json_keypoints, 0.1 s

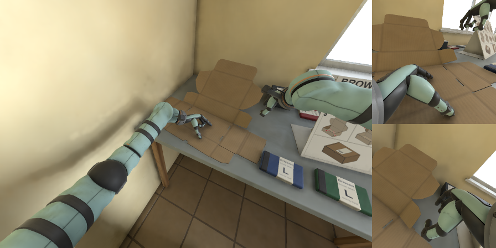R 600 -318 143, 24 20 -95, 81 -58 8, 25, tips 13 13 91, 14 66 92, 5 37 63. L 619 -119 12, -46 -61 -65, -76 64 -6, 56, tips 17 7 103, 12 -85 105, 5 -37 62. Base. Head -3 30. Camera 221 -6 455, 71 -4 -71, -5 -100 1
{"right": {"points": [570.6, -342.7, 256.8, 581.6, -305.0, 141.2, 618.3, -331.2, 145.0], "thumb": [13.5, 13.3, 90.7], "index": [13.5, 65.8, 91.9], "middle": [5.2, 36.5, 62.6]}, "left": {"points": [673.6, -46.1, 90.0, 589.9, -94.9, 9.7, 647.7, -143.5, 14.6], "thumb": [16.7, 7.3, 102.5], "index": [12.1, -85.1, 105.0], "middle": [4.8, -36.9, 62.4]}, "base": [0.0, 0.0, 0.000], "head": [-0.052, 0.520]}

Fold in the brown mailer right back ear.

{"right": {"points": [571.6, -342.9, 255.4, 582.3, -305.2, 139.7, 619.1, -331.5, 143.5], "thumb": [13.4, 13.2, 90.6], "index": [13.5, 65.9, 92.0], "middle": [5.2, 36.5, 62.7]}, "left": {"points": [670.8, -43.0, 88.6, 587.5, -91.4, 8.0, 644.0, -139.8, 13.1], "thumb": [10.4, 5.6, 102.3], "index": [12.9, -88.3, 104.1], "middle": [4.8, -36.1, 63.2]}, "base": [-0.2, -0.1, 0.000], "head": [-0.055, 0.520]}
